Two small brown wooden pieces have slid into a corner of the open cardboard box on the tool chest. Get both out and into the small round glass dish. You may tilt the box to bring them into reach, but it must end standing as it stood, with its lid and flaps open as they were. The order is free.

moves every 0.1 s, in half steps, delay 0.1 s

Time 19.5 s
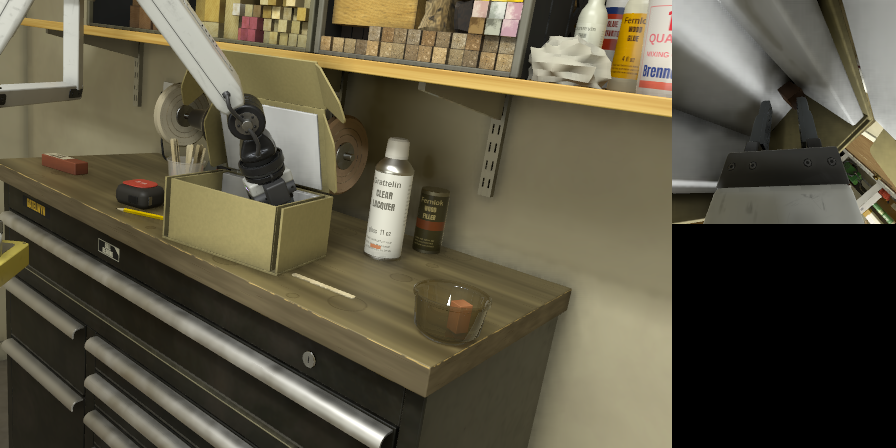C515 R488568492535589530583456534028

R496476497509524509500
R500478496512530510500
R501486497513532509500
R500490500513534509500
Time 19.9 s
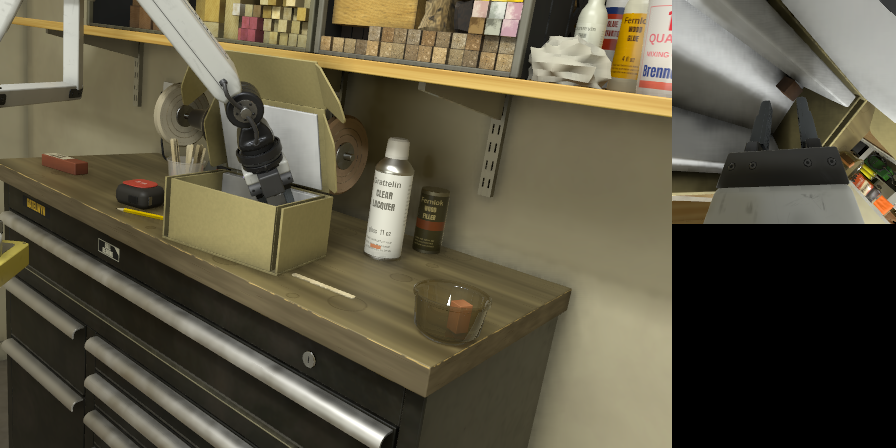C515 R487564491535589530590460514028

R500492500514534511500
R502492499514532511500
R502492499514532511500
R502492499513532509500
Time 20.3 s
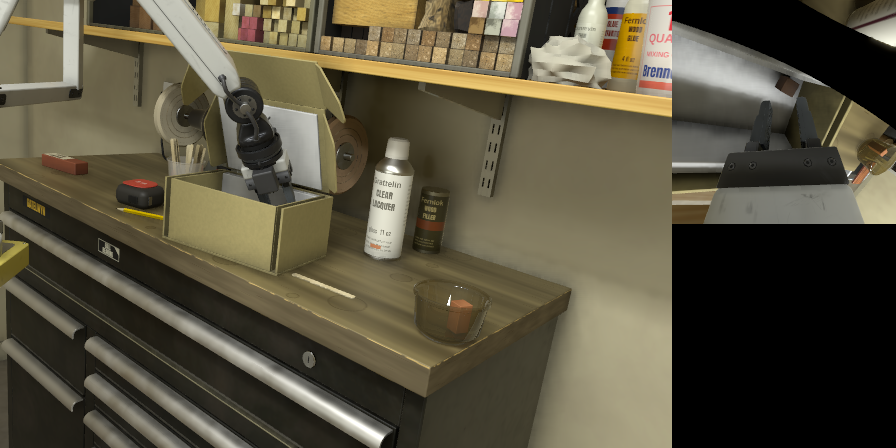C515 R487562491536588530593466488028

R502494499512534510500
R501494497512534512500
R502492499514532511500
R502492499514532511500
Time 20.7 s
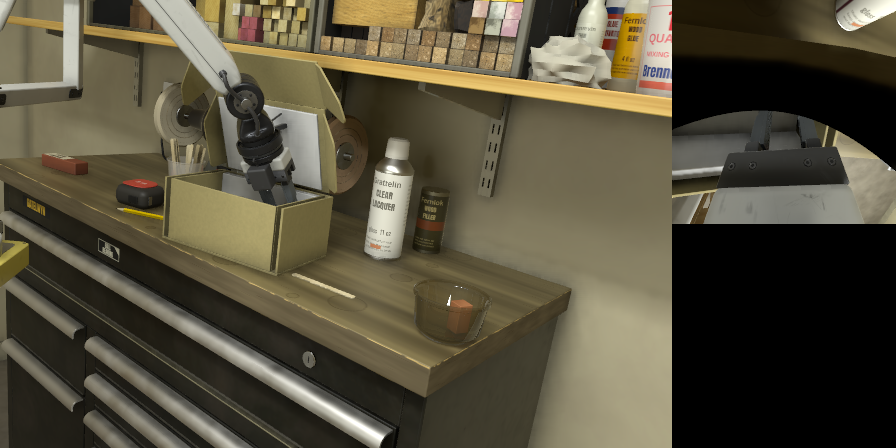C515 R487561491536588530590476462028

R500492500513532509500
R499492498513532509500
R499494498511528508500
R502496499508522507500
